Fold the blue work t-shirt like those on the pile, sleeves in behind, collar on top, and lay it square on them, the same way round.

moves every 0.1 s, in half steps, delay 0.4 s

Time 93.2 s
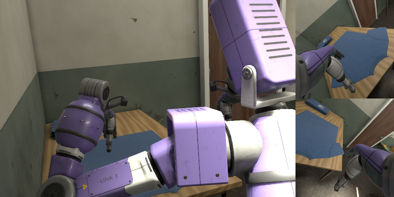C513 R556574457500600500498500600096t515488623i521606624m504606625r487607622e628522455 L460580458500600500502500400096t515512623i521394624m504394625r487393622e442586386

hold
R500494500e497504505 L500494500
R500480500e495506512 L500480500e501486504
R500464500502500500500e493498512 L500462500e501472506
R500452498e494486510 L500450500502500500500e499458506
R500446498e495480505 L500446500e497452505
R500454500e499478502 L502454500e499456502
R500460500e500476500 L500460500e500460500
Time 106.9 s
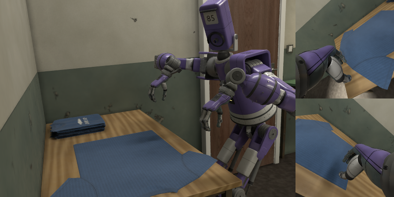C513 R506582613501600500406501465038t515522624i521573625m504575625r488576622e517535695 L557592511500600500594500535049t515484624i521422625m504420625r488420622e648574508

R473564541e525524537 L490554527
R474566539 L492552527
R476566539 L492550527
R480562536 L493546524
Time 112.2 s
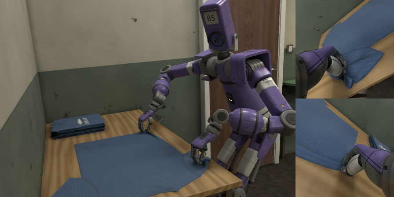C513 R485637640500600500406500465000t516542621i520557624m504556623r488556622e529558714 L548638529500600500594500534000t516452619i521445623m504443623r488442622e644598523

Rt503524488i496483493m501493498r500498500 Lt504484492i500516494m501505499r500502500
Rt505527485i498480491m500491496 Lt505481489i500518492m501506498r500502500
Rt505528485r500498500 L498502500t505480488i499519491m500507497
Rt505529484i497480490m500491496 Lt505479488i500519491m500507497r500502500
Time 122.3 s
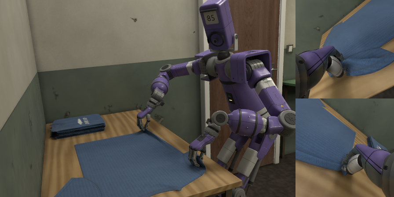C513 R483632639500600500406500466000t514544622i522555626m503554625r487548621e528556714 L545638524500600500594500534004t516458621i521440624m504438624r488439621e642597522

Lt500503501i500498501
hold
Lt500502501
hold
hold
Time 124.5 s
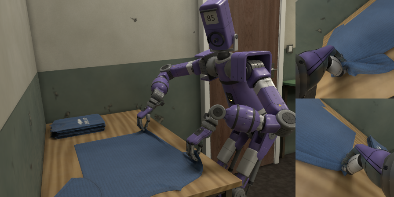C513 R483632639500600500406500466000t514544622i522555626m503554625r487548621e528556714 L542630523500600500594500534000t516457622i522442625m504444624r488445621e638596519

hold
hold
hold
hold
hold
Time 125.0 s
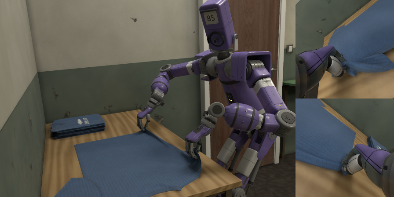C513 R483632639500600500406500466000t514544622i522555626m503554625r487548621e528556714 L541628522500600500594500534000t516456622i522442625m504445623r488446621e636595519

hold
R496496499 L495494497
R494492499501500498500 L491486496500500498500
R493492498501500496500 L486482495
R491490498 L484480494500500498500
R489488498501500496500 L482478492501500498500
R489490497 L480478493501500498500
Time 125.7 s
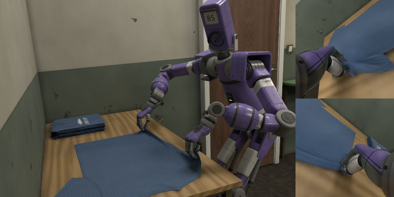C513 R482632639500600500406500466000t514544622i522555626m503554625r487548621e528556714 L540627522500600500594500534000t516456622i522442625m504445623r488446621e636595518

R486490495503500495500 L477478491501500498500
R485490497502500493500 L475480490501500496500
R485490496502500493500e489486488 L472482488501500496500
R485492496502500493500 L470484487501500496500
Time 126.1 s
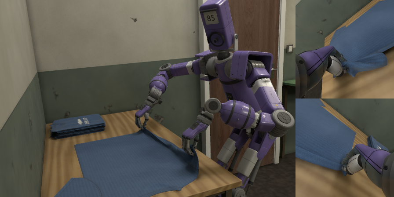C513 R480629638503600501406504466000t514544622i522555626m503554625r487548621e527554713 L537622521502600501594498534000t516457622i522442625m504445623r488446621e631595517

R482492494502500493500 L468486487501500496500
R482492492502500493500 L464486486501500496500
R480492493504500491500 L459488485501500496500
R478494493504500491500 L457490484501500496500
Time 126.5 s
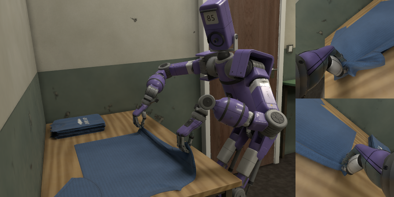C513 R477627638508600503406509466000t514544622i522555626m503554625r487548621e525552711 L531618518505600502594495534000t516457622i522442625m504445623r488446621e622594516

R476496493504500491500 L459494483501500496500
R478498493504500491500 L459494483503500495500
R476500493504500491500 L459500483503500495500
R476502493503500489500 L459506483501500494500
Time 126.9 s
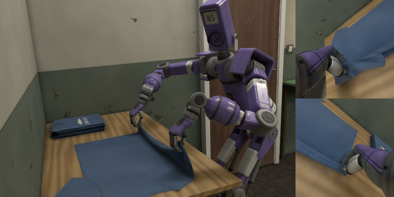C513 R473626636514599505407515466000t514544622i522555626m503554625r487548621e522551707 L523615515508600503593491534000t516457622i522442625m504445623r488446621e612592516

R475506492503500489500 L457512486501500494500
R475508492504500491500 L459516485502500493500
R478508493504500491500 L463518484502500493500
R482508494504500491500 L466518488501500496500
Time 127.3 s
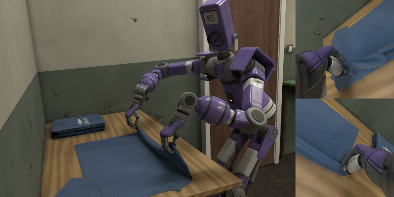C513 R468626635522597508409523467000t514544622i522555626m503554625r487548621e519551701 L514615511513599505593486534000t516457622i522442625m504445623r488446621e601590517

R484510494504500491500 L469520489501500496500
R485510496502500493500 L471520491
R486510495502500493500 L475522490500500498500
R488508495503500495500 L477522491501500498500
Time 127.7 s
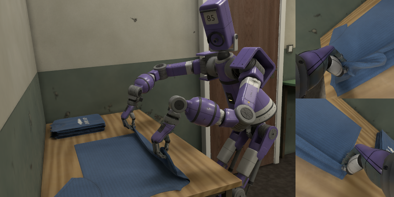C513 R464627633530595511411532468000t514544622i522555626m503554625r487548621e516552694 L506619508519598507592480534000t516456622i522442625m504445623r488446621e591587520

R491508496503500495500 L480522493501500496500
R491510498501500496500 L482520494
R493510498501500496500 L486520495
R493508498 L489520497500500498500
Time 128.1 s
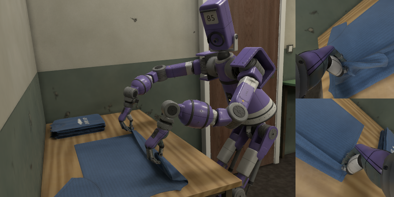C513 R461629632535593513413538468000t514544622i522555626m503554625r487548621e514553688 L500623506521597508591477534000t516456622i522442625m504445623r488446621e584585523

R493508498501500498500 L489518497
R496508499 L491514498
L496508499500500500500
hold
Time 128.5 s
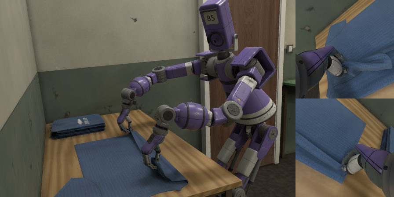C513 R459631631539591514414541469000t515544622i522555626m503554625r487548621e513555682 L496629505524597508591475533000t516456622i522442625m504445623r488446621e578583526

hold
hold
hold
hold
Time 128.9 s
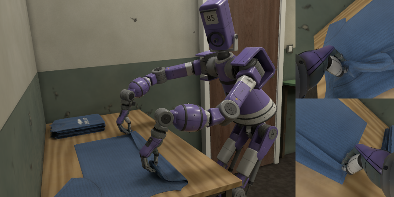C513 R459632631540591514415542469000t515544622i522555626m503554625r487548621e513556681 L495631504524597509591474533000t516456622i522442625m504445623r488446621e577582527

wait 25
R498500500500500502500t505531482 L498502499500500502500t502487495
R496500499499500504500t504522489i498482492m502492496r500502500 L495502497t501493497i499507497m501500500r500498500
R493500498497500505500t501501499i499498498m502503499r500508500 L493502498499500502500t500505501i499500499m500495501r500493500
R496502499497500505500t500494502i498501500m501502500r500509500 L493500498497500505500t499510503i499497501m500495502
R496502499498500507500t500487502i497507500m500508500r500511500 L496502499t500516503i499492501m500490502r500490500
R496500499498500507500t500490502i498503500m500503500r500504500 L496502499499500504500t500510502i500495501m500496501r500496500
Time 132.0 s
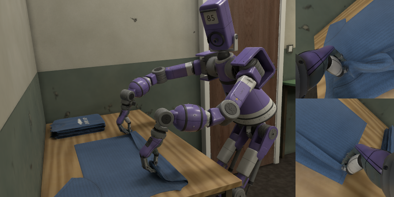C513 R458632631539591514414541469000t515544622i522555626m503554625r487548621e513556681 L495631504523597509591475533000t516456622i522442625m504445623r488446621e577582527

R496500499498500507500t500490500i500507499m500507500r500507500 L494502499499500504500t500509500i500493500m500493500r500493500
R495502497497500505500t500498500i500501500m500501500r500502500 L495502497499500504500t500501500i500499500m500499500r500499500
R495502497497500505500t500495500i501506500m500506500r500507500 L495500497499500504500t500505500i500495500m500495500r500494500
R496500499499500506500t500498500i500503500m500502500r500503500 L495502497499500504500t500502500i500499500m500499500r500498500
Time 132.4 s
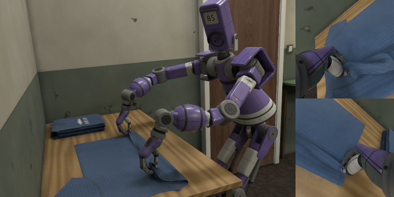C513 R457633631534593512413536468009t515535624i521559626m504560625r487559621e513556682 L493631504521597507592478534017t515468625i521437626m504437625r488437621e577582527

R496500499499500506500t500493500i500508500m500507500r500508500 L493502498t500506500i500494500m500494500r500493500
R495500497498500507500t500498500i500502500m500502500r500502500 L494502499499500502500t500501500i500499500m500499500r500499500
R496502499497500505500t500494500i500506500m500506500r500506500 L494500499497500505500t500506500i500494500m500494500r500494500
R496502499497500505500t500493500i500507500m500507500r500507500 L496502499t500505500i500495500m500495500
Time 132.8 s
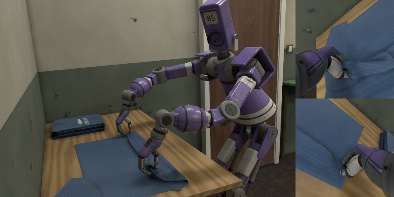C513 R456633630530595511411532468020t515529624i521564625m504565625r487565621e513556683 L492631503518598507592481534026t515474625i521432626m504432625r488432621e577583527

R496500499498500507500i500506500e499494504 L495502497499500504500
R496502499498500507500 L496502499499500504500
L498500499
hold
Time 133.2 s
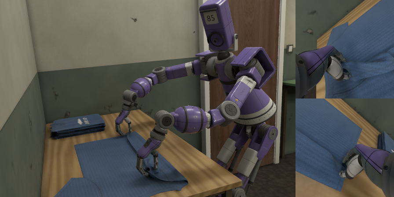C513 R455633630526596509410528467031t515524624i521570625m504570625r487571621e514556685 L490632503515599505593484534036t515478625i521428626m504428625r488427622e577583527

hold
hold
hold
hold
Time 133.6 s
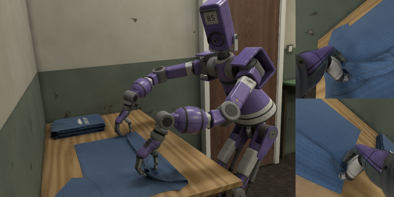C513 R454633629523597508409524467041t515519624i521575625m504575625r487576621e514555685 L490632502513599505593486534042t515481625i521425626m504425625r488424622e577584527

R498500500498500507500 L500502500499500504500
R498502500495500514500 L498504500496500509500
R500504500494500516500 L498504499497500511500
R500504502494500518500 L495502497497500511500
R498506500493500520500 L493504498495500514500
R496506499493500520500 L493504498495500514500
R496504499494500516500 L493504498495500512500
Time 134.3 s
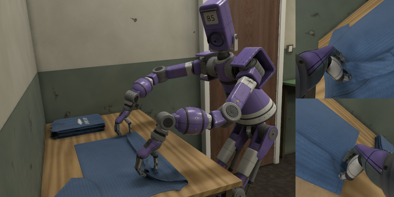C513 R453634629518598506408519466041t515519624i521575625m504575625r487576621e514555687 L489632502510599504593490534042t515481625i521425626m504425625r488424622e579585527

R494502499495500514500 L491502496495500512500
R491502498497500511500 L489502497497500511500
R489502497498500507500 L485502496498500509500
R486502495497500505500 L480502494498500507500
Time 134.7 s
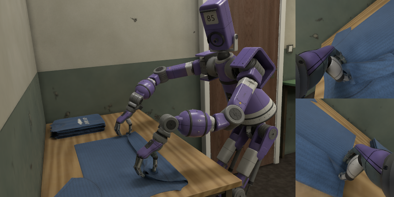C513 R452635629503600501406504466042t515519624i521575625m504575625r487576621e516557692 L488633502500600500594499534042t515481625i521425626m504425625r488424622e582589527

R485502496 L478502493498500507500
R481502496499500504500 L477502491498500507500
R480500494499500504500 L475502492498500507500
R480500494 L475500492498500507500
